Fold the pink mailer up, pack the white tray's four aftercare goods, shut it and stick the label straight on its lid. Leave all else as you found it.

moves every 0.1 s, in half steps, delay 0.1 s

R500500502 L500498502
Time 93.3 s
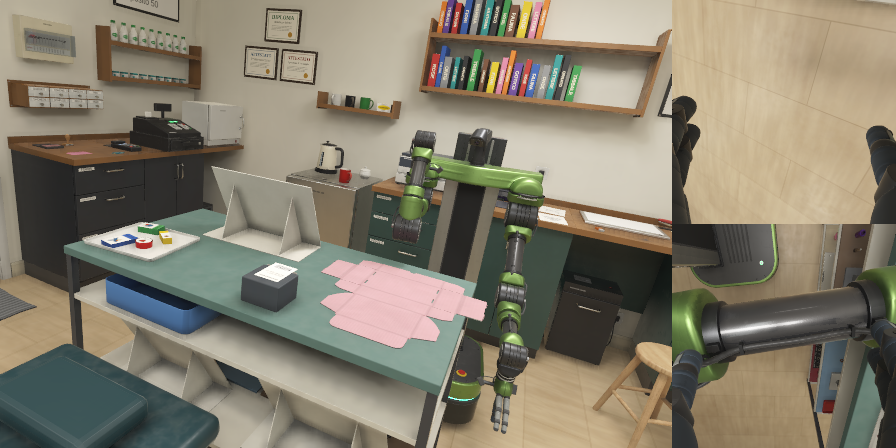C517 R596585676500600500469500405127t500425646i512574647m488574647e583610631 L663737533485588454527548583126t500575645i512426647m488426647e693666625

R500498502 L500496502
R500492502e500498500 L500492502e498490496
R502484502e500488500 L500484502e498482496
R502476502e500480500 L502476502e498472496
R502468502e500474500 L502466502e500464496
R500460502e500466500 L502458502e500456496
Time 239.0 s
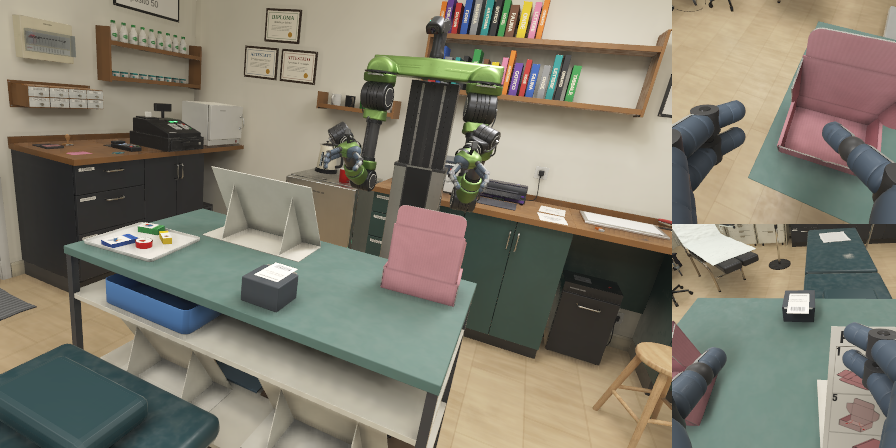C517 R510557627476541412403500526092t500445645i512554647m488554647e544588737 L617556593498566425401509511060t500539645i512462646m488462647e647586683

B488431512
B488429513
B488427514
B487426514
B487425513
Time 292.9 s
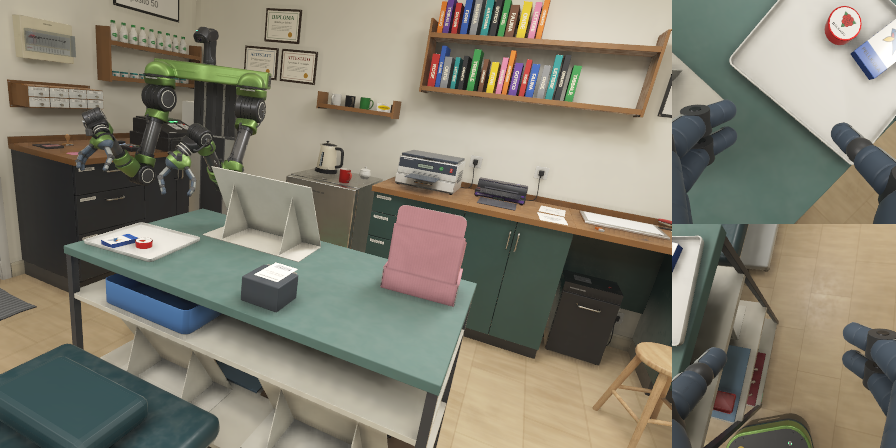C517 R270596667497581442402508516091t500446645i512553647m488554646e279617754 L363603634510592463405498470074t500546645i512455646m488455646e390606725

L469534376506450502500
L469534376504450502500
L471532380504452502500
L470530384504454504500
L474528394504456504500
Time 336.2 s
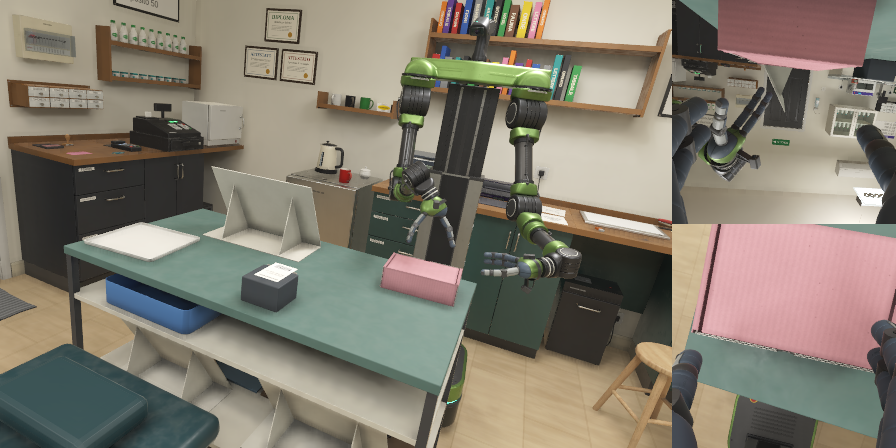C517 R595606588500592461400503506127t500425645i512574647m488574647e583586692 L634610554409519538462502408116t500567646i512434647m488434647e689578634

R463500480493500512500t500508500i500492500m500492500 L504490500488508495500t500508500i500492500m500492500
R426502456487500525500t500512500i500488500m500488500 L506482498474516491500
R395504436480498535500t500511500i500489500m500489500 L508474494465524486500
R386506432478498539500t500511499i500490499m500490499 L506476494463526486500
R384506432478498541500t500511500i500489500m500490500 L504474494463526486500
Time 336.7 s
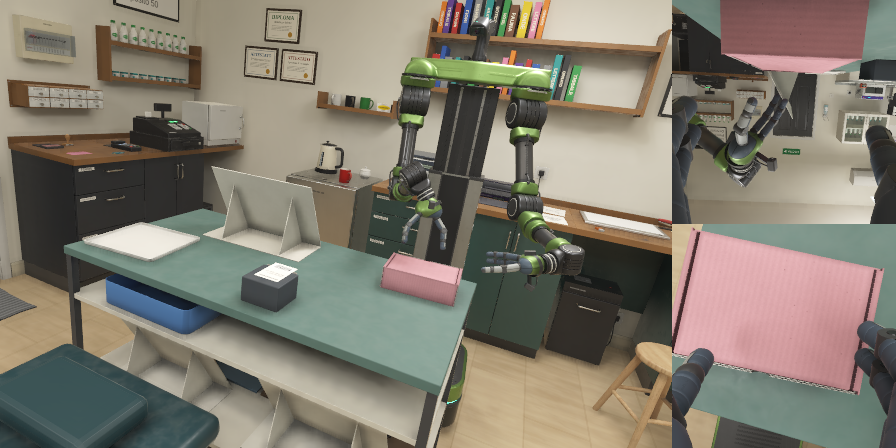C517 R586606582491589455400493506110t500436646i512562647m488562647e582585689 L635608554413527542456494411126t500575646i512426647m488426647e689577632

R381506435480498543500t500511500i500489500m500489500 L504476494461528486500
R381504437482496543500t500512500i500488500m500489500 L504474496461528486500
R379504439482496545500t500511500i500489500m500489500 L504476496461528486500
R379504443483494545500t500512500i500489500m500489500 L502478496463528484500
R377504447483494547500t500512500i500488500m500489500 L502476494463528484500
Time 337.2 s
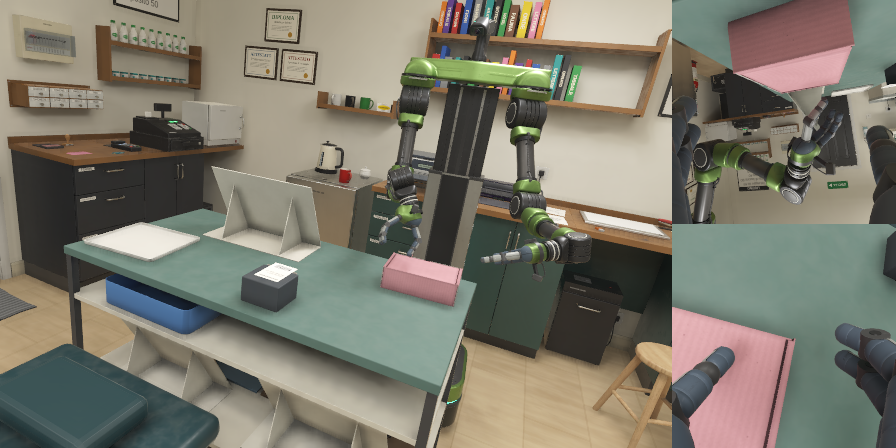C517 R562608568468576443406465506075t500454646i512545647m488546647e578583683 L636604553425547547438477425126t500575646i512426647m488426647e688574626

R380504455487492547500t500512500i500488500m500488500 L502478496463528486500
R382504463489492547500t500512500i500488500m500488500 L502478496463528486500
R387504472491490548500t500510500i500489500m500488500 L502478496461528486500
R391504478493490548500t500507499i500494499m500495499 L500478496461528486500
R395504484495488548500t500503500i500497500m500497500 L500478496463528486500
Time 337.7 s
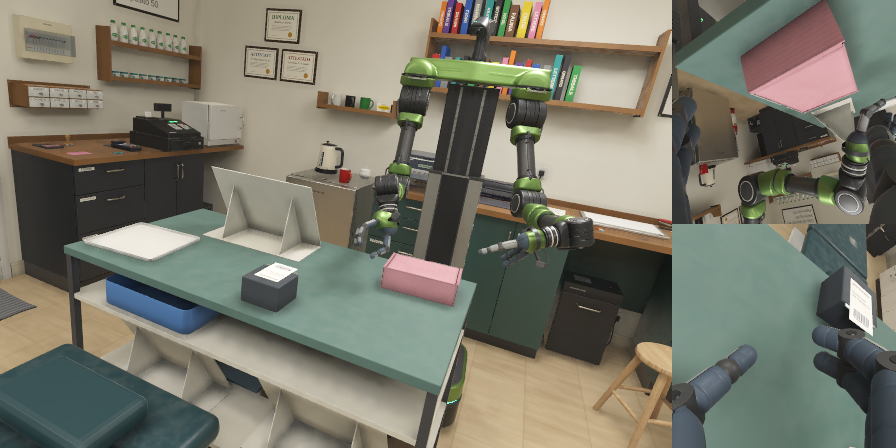C517 R537608558450557435422438506040t500472646i512528647m488529647e574580678 L637600551441567545422467447126t500575646i512426647m488426647e686571622

R398504490497488548500t500507498i500495499m500494499 L500478496463528486500
R400502495501486548500t500514495i500489497m500488497 L502478494463528486500
R402500497503486548500t500503500i500498500m500498500 L502480496463528486500
R402496499503486546500t500494502i500503501m500503501 L502480496463528486500
R404494499505486546500 L502480496463528486500
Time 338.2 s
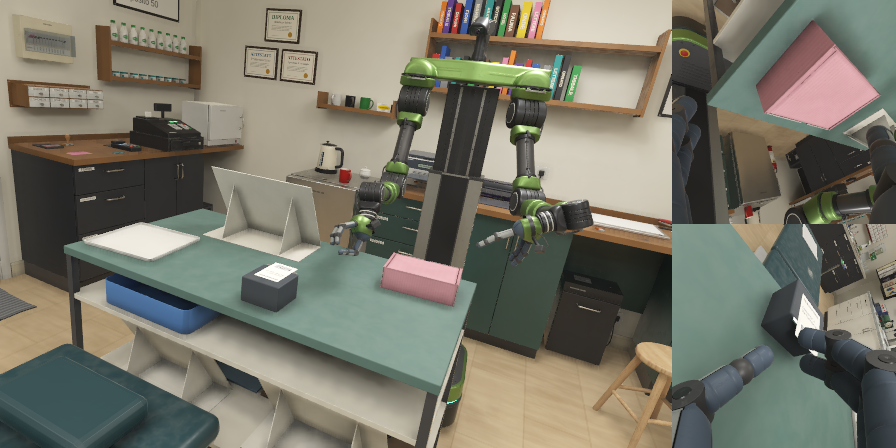C517 R515609555440538429447415500019t500484643i512519645m488519645e570579676 L637596549456583535411464473126t500575646i512426647m488426647e684570620

R406492501505486546500 L502480494463528486500
R408490503507486546500m500501500 L502480496463528486500
R408490505507486546500 L502480496463528486500
R412488505508488544500 L502480496463528486500
R438490505506492530500 L502480496463528486500
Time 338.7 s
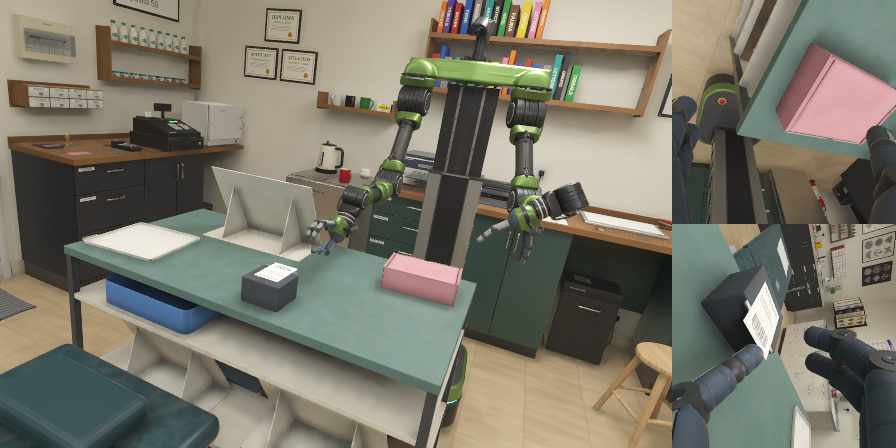C517 R496607555438520424477403492032t500475645i512524646m488524647e564577674 L638593547470594518405470500126t500575646i512426647m488426647e681570620

R468494506503496516500 L502482494463528486500
L504482494463528486500
L504482496465528486500
L502486498474520491500
hold
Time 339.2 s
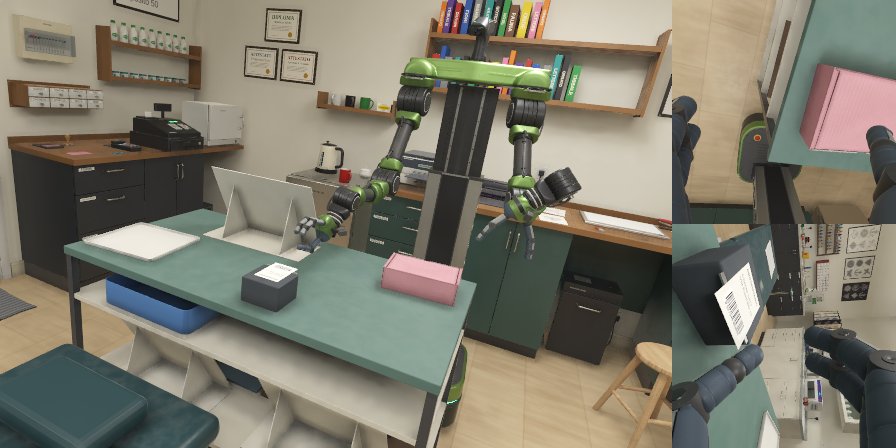C517 R488606555439514422491401489032t500475645i512524646m488524647e562576673 L639589546482598497405483526126t500575646i512426647m488426647e679571622

L502496500496504498500
hold
hold
hold
hold
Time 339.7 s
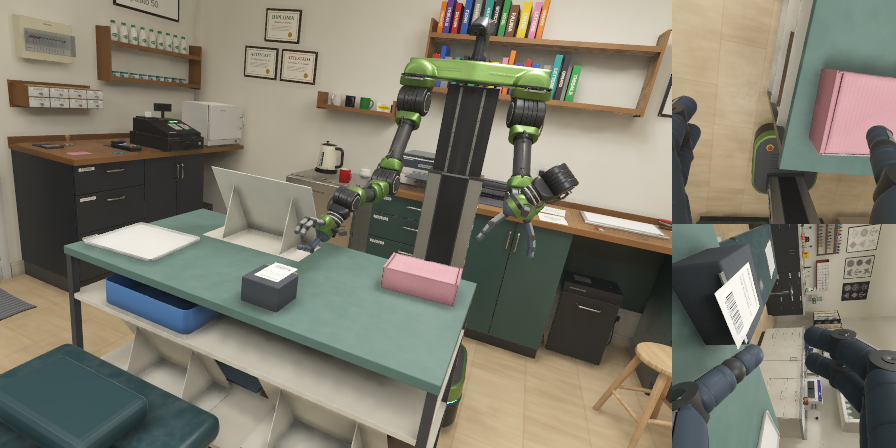C517 R488606555439514422491401489032t500475645i512524646m488524647e562576673 L639589545484598492406487531126t500575646i512426647m488426647e678571622

hold
R500498502 L502500502
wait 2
R500502502 L502502502
R502516502e498514496 L502516502e500516498
R502534502e498532496 L502534502e500534498
R502552502e498548496 L500554502e500550498
R500562502e498552496 L500562502e500556500
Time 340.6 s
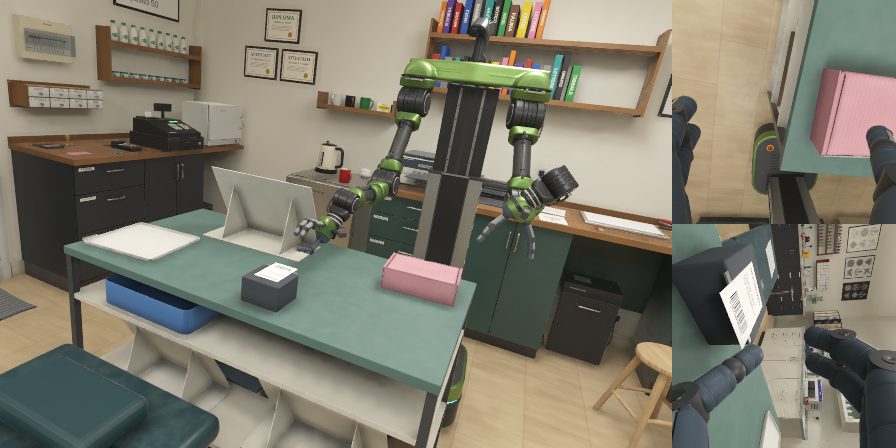C517 R488609555439514422491401489032t500475645i512524646m488524647e561578673 L640591545484598492406487531126t500575646i512426647m488426647e679573622

R500562502e498552496 L500562502e500556500
R500552502e498552496 L500552502e500554498
R502536502e498548496 L502536502e498546494
hold
R502504502
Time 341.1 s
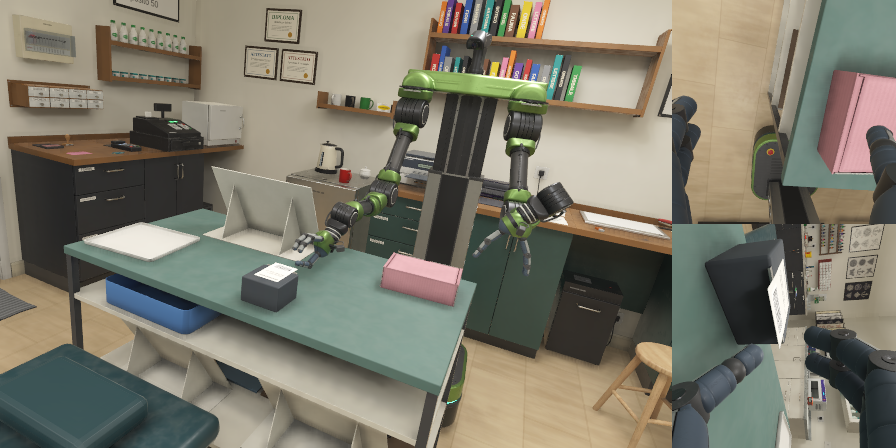C517 R488620555439514422491401489032t500475645i512524646m488524647e561589673 L639603545484598492406487531126t500575646i512426647m488426647e679584622

hold
hold
hold
R479510475500486500500
R461518450500474502500
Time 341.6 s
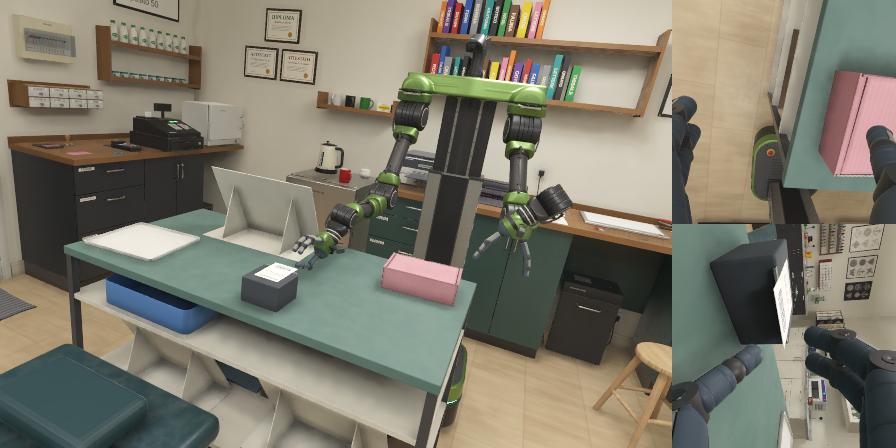C517 R488621555439514422491401489032t500475645i512524646m488524647e562591673 L640604545484598492406487531126t500575646i512426647m488426647e679586622

R453516441500468502500
R465510450500472500500
R474502461500476500500
R482496467500478500500
R487494479
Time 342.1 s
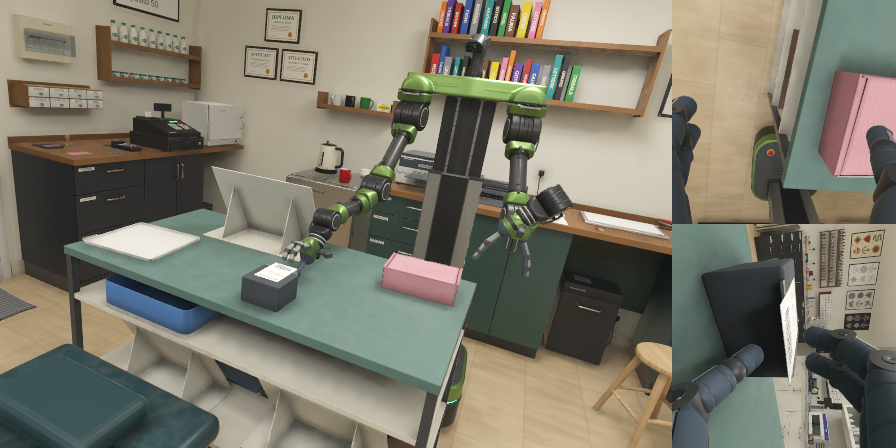C517 R480624544454513412494401488032t500475645i512524646m488524647e552582663 L639604545484598492406487531126t500575646i512426647m488426647e679586622

R495496490
L500498502
hold
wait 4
R504498502
hold
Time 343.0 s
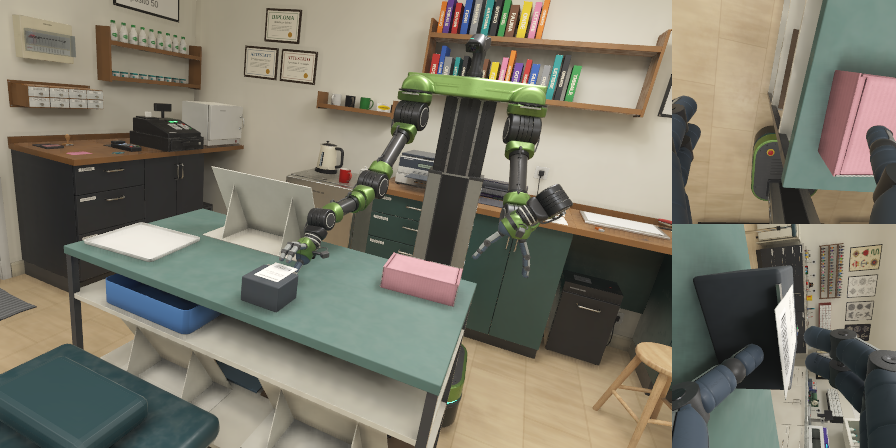C517 R479624542459514410495401488032t500475645i512524646m488524647e548577660 L639604545484598492406487531126t500575646i512426647m488426647e679586622

hold
hold
Rt500504500i500496500m500496500
Rt500505500i500495500m500495500
Rt500505500i500495500m500495500
Rt500505500i500495500m500495500
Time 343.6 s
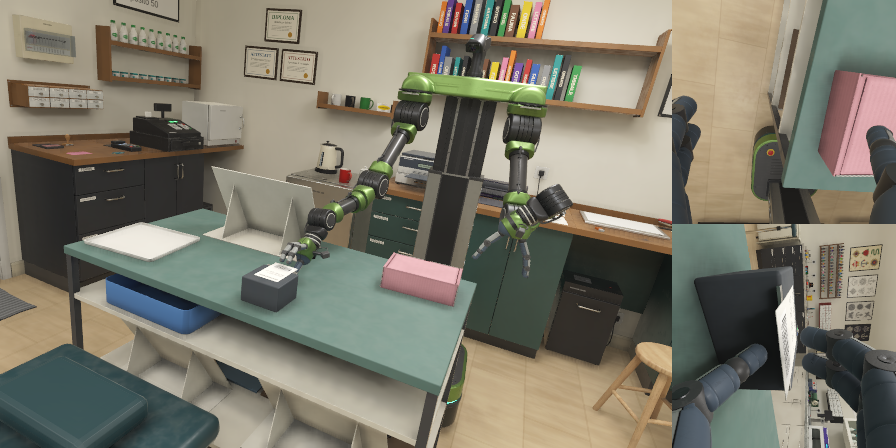C517 R480624541459514410495401488025t500479645i512520647m488520647e548578660 L639604545484598492406487531126t500575646i512426647m488426647e679586622

Rt500505500i500495500m500495500
Rt500505500i500495500m500495500
Rt500505500i500495500m500495500
Rt500505500i500495500m500495500
Rt500505500i500495500m500495500
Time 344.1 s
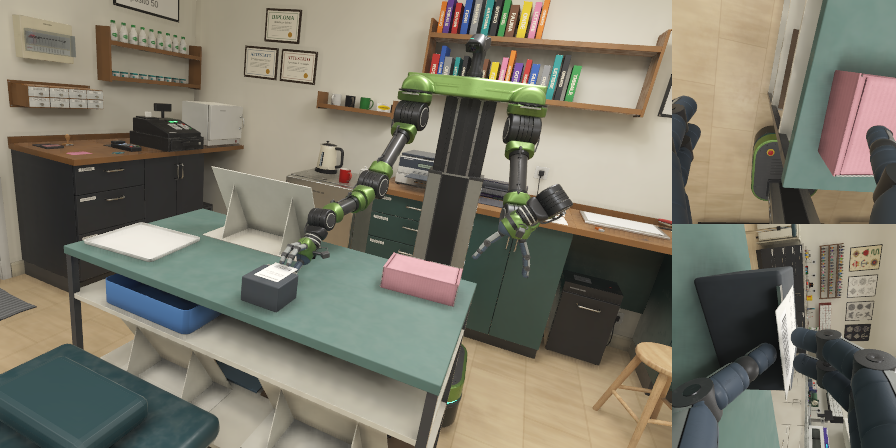C517 R480624541459514410495401488010t500486645i512513647m488513647e548578660 L639604545484598492406487531126t500575646i512426647m488426647e679586622

Rt500505500i500495500m500495500
Rt500505500i500495500m500495500
Rt500505500i500495500m500495500
Rt500502499i500498499m500498499
Rt500505497i500496498m500496498
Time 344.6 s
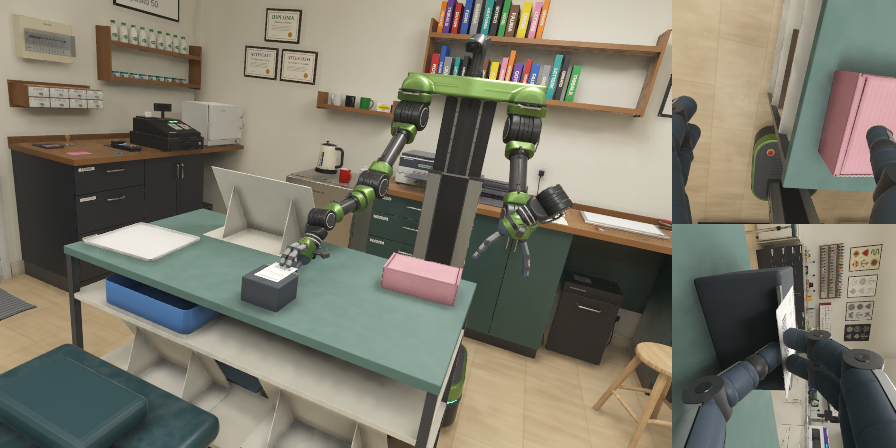C517 R480624542459514410495401488000t500492646i512507647m488507647e548578660 L639604545484598492406487531126t500575646i512426647m488426647e679586622

Rt500509495i500493496m500493496
Rt500510495i500492496
Rm500492497
hold
hold
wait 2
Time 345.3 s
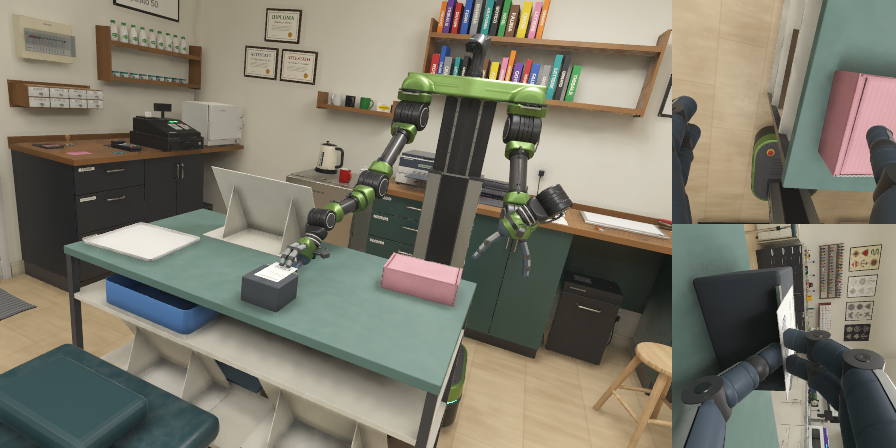C517 R479624541459513410495401488000t500493645i512507646m488507646e548577660 L639604545484598492406487531126t500575646i512426647m488426647e679586622

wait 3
R505488510500502500500
R509476517500506500500
R513462523502514500500
R517448527500520500500
R517428525500528500500
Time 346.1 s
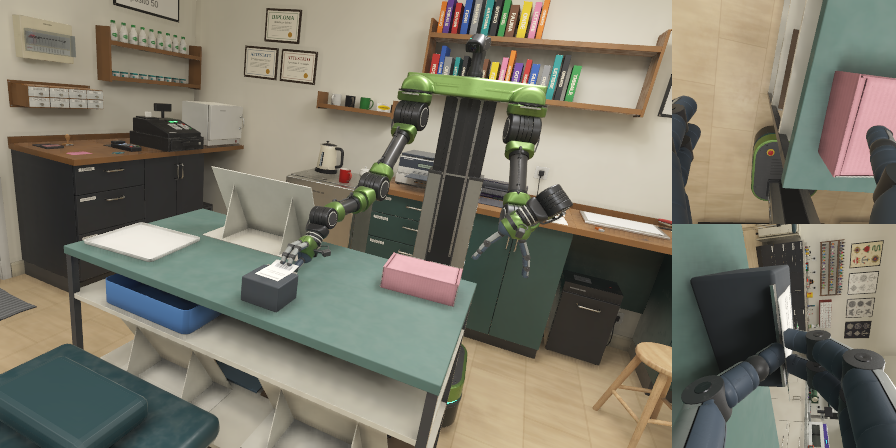C517 R480622543456514411494401487000t500494644i512507646m488507646e550580662 L639604545484598493406487531126t500575646i512426647m488426647e679586622

R517420523500534500500
R511436517498528500500
R508462508
hold
hold
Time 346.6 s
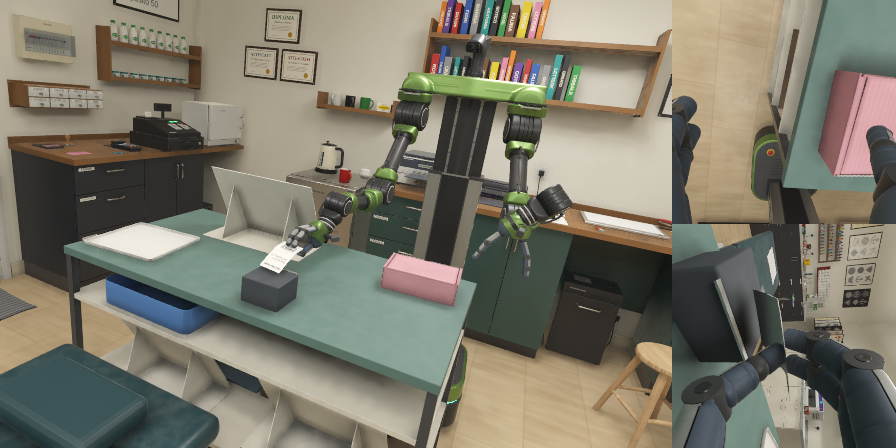C517 R483609547441514421492401488000t500494644i512507646m488507646e556585665 L639604545484598493406487531126t500575646i512426647m488426647e679586622

hold
hold
R544496500502498500500 L457502516494504498500
R588494499504494498500 L418506526488508495500
R626494501506492496500 L416506527488508495500
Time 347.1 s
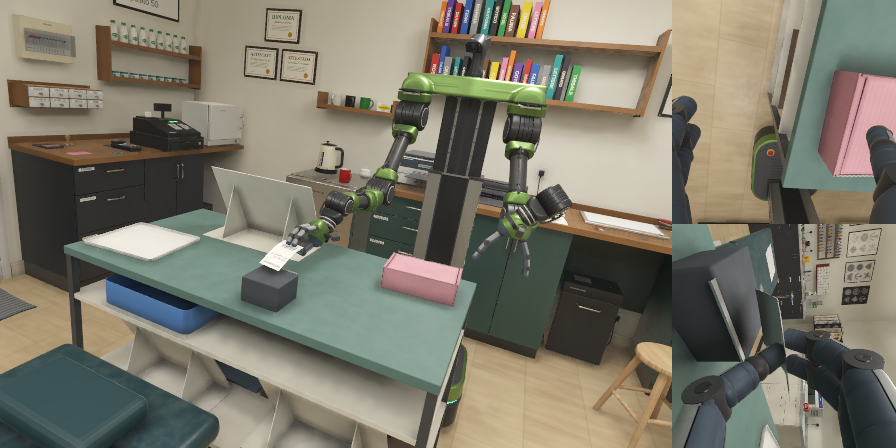C517 R484608547440514421492401489000t500494644i512507646m488507646e557585665 L638604545484598492406487532126t500575646i512426647m488426647e678586622

R636492503506492496500
R638492508506492496500
R640492510506492496500
R639494516506490496500
R637494522506490496500
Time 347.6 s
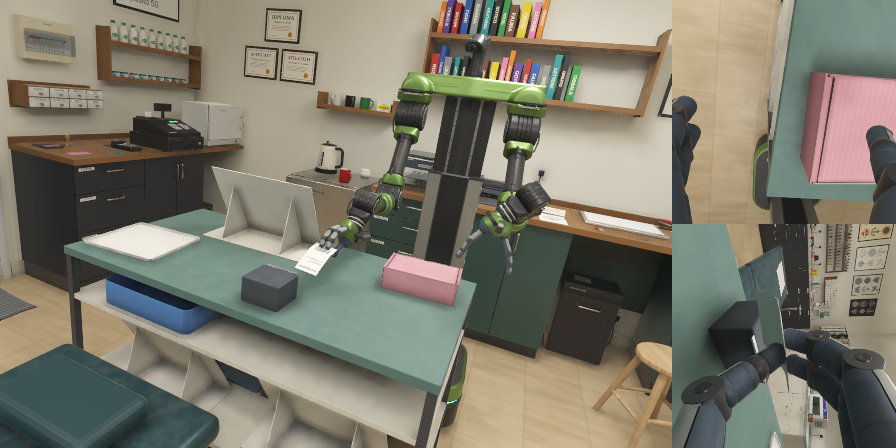C517 R510607547445519419490402484000t500494644i512507646m488507646e568591671 L628604548486598487407491535126t500575646i512426647m488426647e673587625

R635492529506490496500
R632490533506490496500
R632490541506490496500
R630488545506490496500
R629488551506490496500t500508497m500492496
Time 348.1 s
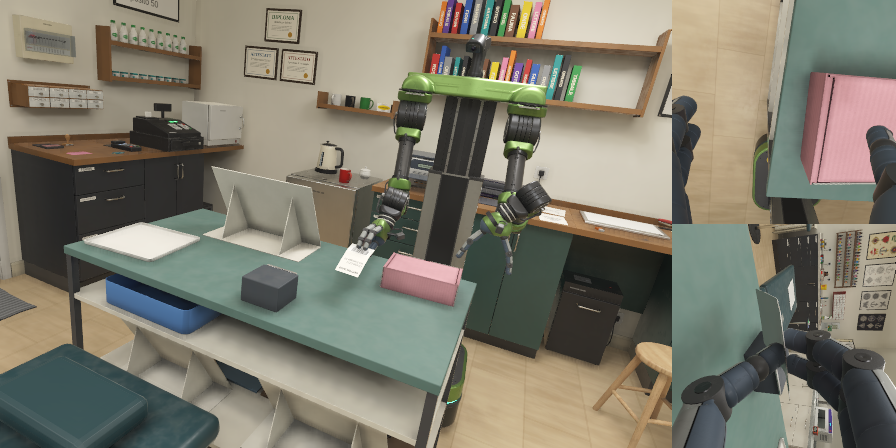C517 R538606553452525416488403478000t500494644i512507646m488507646e578596679 L628605548486598488407491535126t500575646i512426647m488426647e673587625

R625486557506490496500
R623486563506488496500
R621482567506488498500
R618482571506488496500
R616480572506488496500
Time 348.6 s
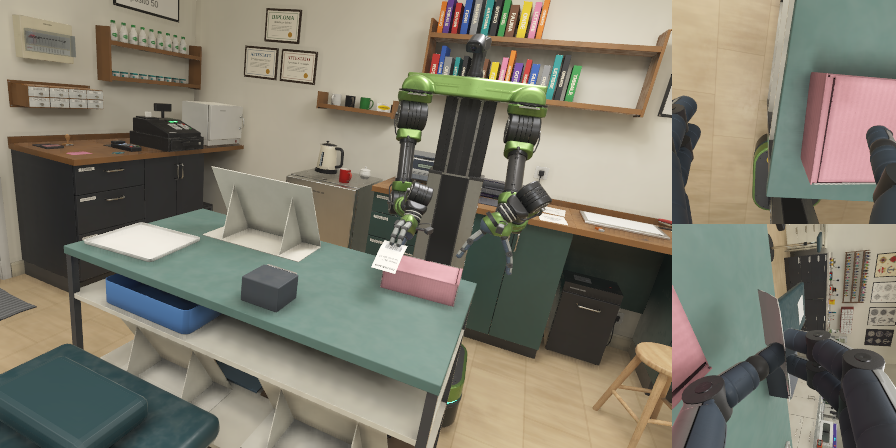C517 R564604564459530414488404473000t500494645i512507646m488506646e584600689 L628605548486598488407491535126t500575646i512426647m488426647e673587625

R612480576506488496500
R606480574504488496500
R575484556
R540490532502494498500
R513496511
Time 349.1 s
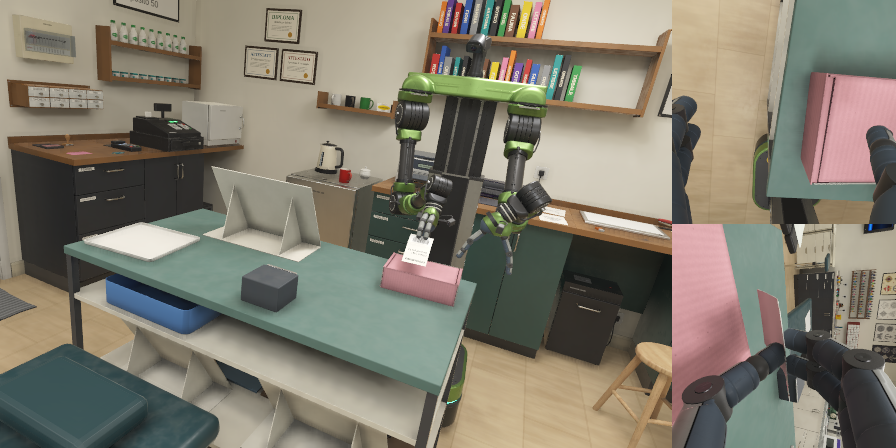C517 R587600578466534412488406468000t500494645i512507646m488506646e587602698 L628605548486598488407491535126t500575646i512426647m488426647e673587625

hold
hold
hold
hold
hold
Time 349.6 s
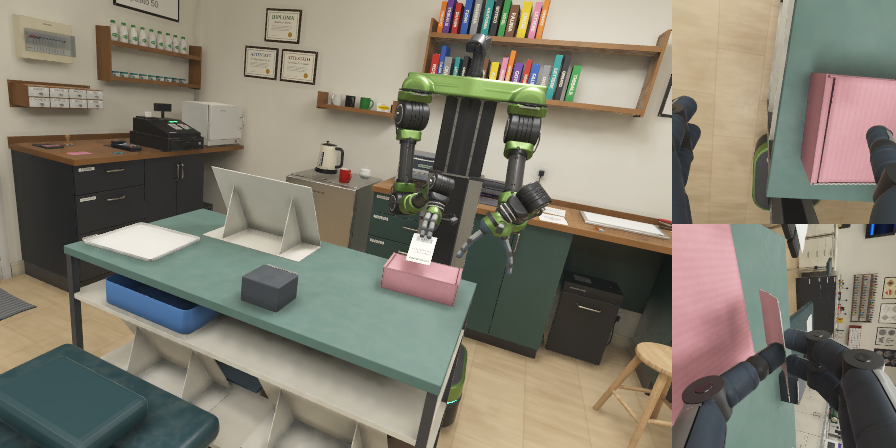C517 R588600579467535412488406468000t500494645i512507646m488506646e588602699 L628605548486598488407491535126t500575646i512426647m488426647e673587625

hold
R498498502
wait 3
R498516504 L461514510504502504500
R496534504 L423532518509502511500
R492550504 L390546526513504515500
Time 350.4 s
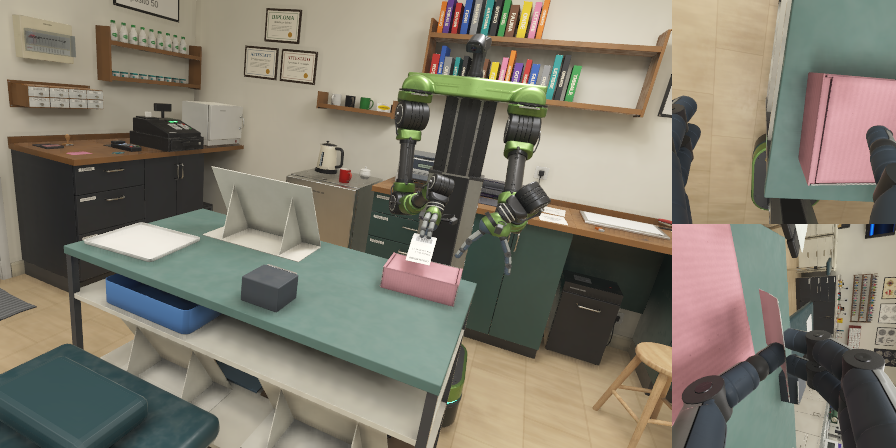C517 R588601579467534412488406468000t500494645i512507646m488506646e587602699 L625606549484598489407489536126t500575646i512426647m488426647e673587625

R492552504 L382550528513504515500
R496546508502500498500 L388546528511504515500
R499540512506500498500 L406540525509502513500
R503534516510500497500 L439534517506502508500
R505530516510500497500 L469528510
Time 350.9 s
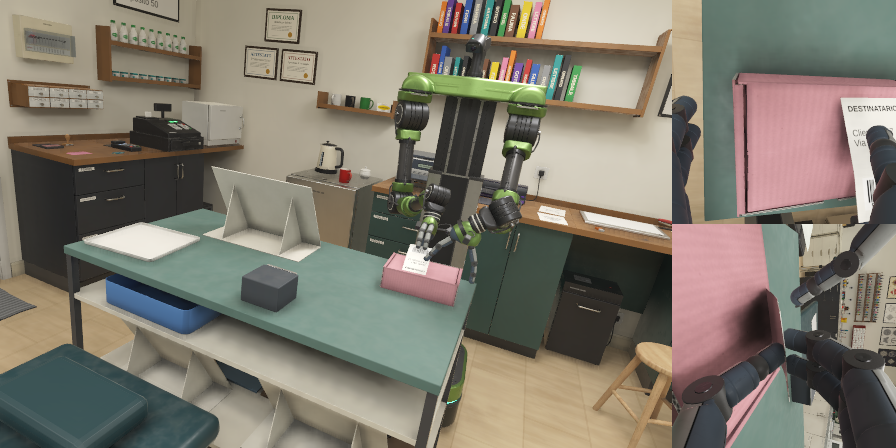C517 R587611580468536413488407466000t500494645i512507646m488506646e586603703 L603615554475597498410478536126t500575646i512426647m488426647e667586626

R505522512508500496500 L490520505
hold
hold
hold
hold
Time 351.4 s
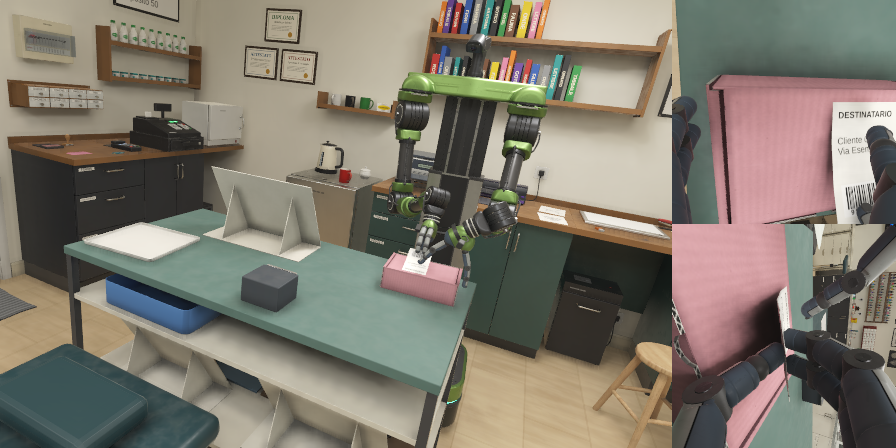C517 R588615582468541414486409462000t500494645i512507646m488506646e586603704 L601619554474597499410476537126t500575646i512426647m488426647e666586626

R502498504 L502510502
R504498506 L502524502
L502536502
L500538502
L500540502
L500538502
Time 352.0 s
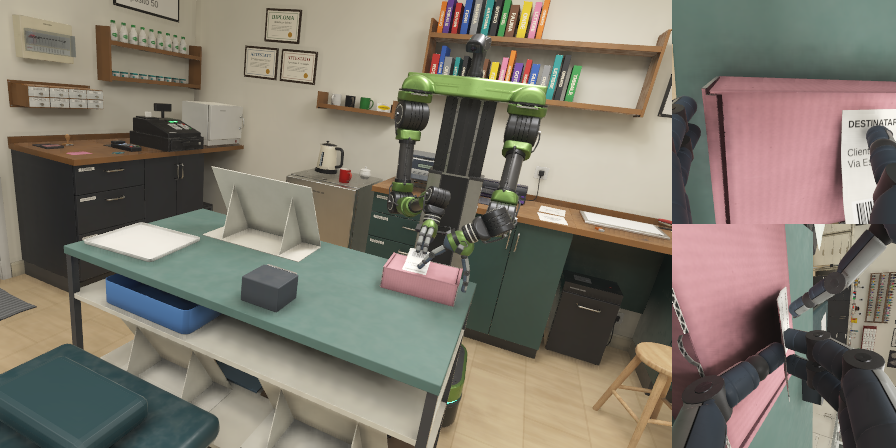C517 R588614582468541414486409462000t500494645i512507646m488506646e586603704 L601623554474597499410476537126t500575646i512426647m488426647e666587627

L500526502
hold
Lt500495502
L498512504t500493503
L498512504t500492503
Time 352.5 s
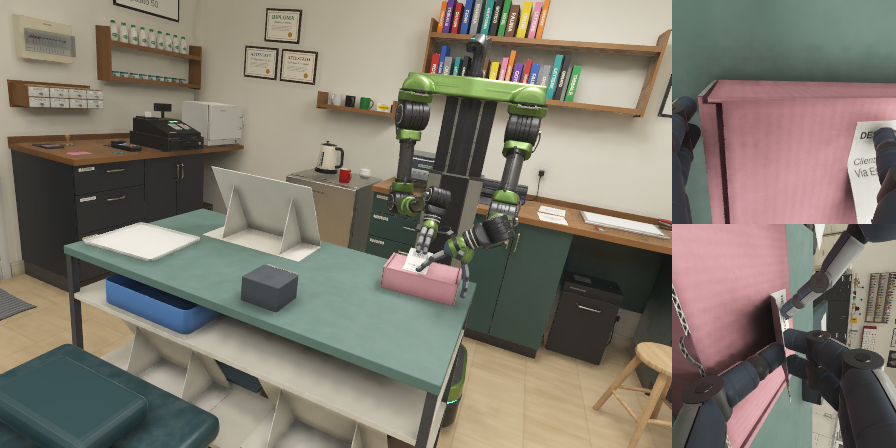C517 R588615582468541414486409462000t500493645i512506646m488506646e586603704 L601627554472596499411474537126t500580643i512426647m488426647e667587627

Lt500492504
R500498504 Lt500491504
Lt500490504
Lt500489504
hold
R500496502t500504498i500497499m500496498 Lt500488505
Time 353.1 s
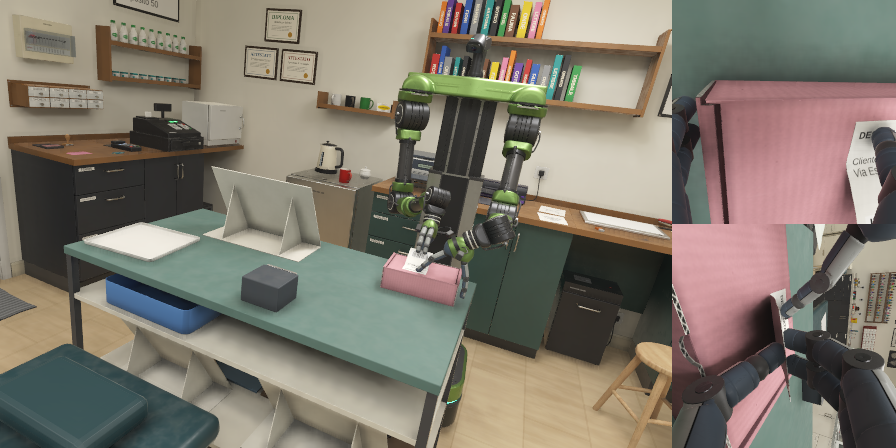C517 R588615582468541414486409462000t500493645i512506646m488506646e586603704 L601627554471596499411473537126t500578644i512426647m488426647e667587627

R500494502t500501500i500499500m500499500 Lt500488505
R498492500t500498500i500502500m500501500 Lt500487506
R498490500t500497500i500503500m500503500
R498490500t500496500i500504500m500504500 Lt500487505
R498490500t500492499i500508500m500508500 Lt500486505
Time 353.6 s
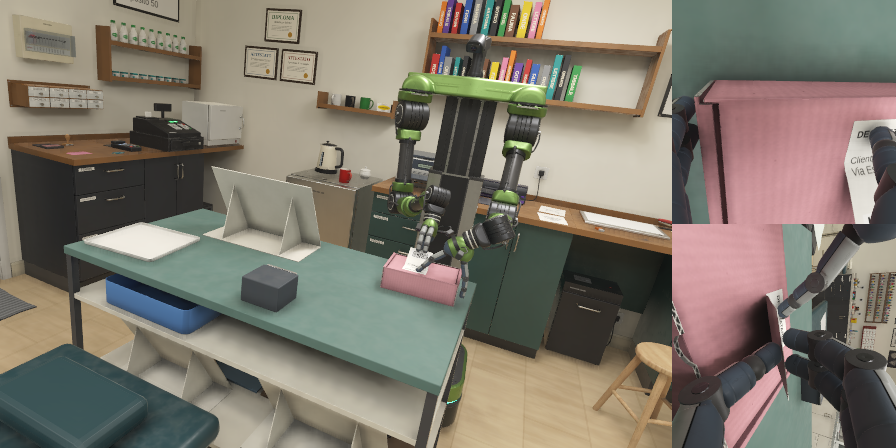C517 R588613582468541414486409462002t500490646i512509646m488508646e586603703 L601627554471596499411473537126t500577645i512426647m488426647e667587627

Rt500491499i500507500m500508500
R498496500t500493499i500506500 Lt500486505
Rt500495499 L502500504t500486505
R498500500t500498500 L502480504t500486505
L503464510t500486505
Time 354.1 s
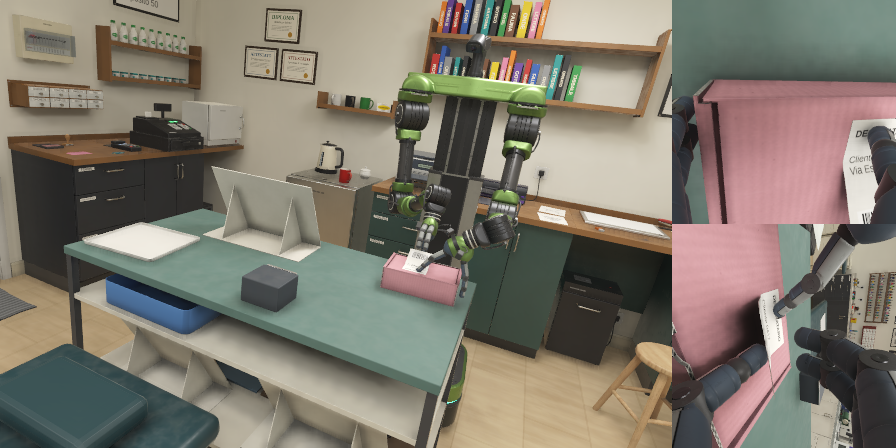C517 R588612582468541414486409462021t500479645i512517646m488517646e586603703 L601626554471596499411473537126t500576645i512426647m488426647e667587627

R498500500 L509456521
Rt500501500 L510464531t500495502
R502498502t500502500 L512480535500500498500t500508497
R502500502t500503500 L510504529t500511496
R500500500 L507528518t500510496
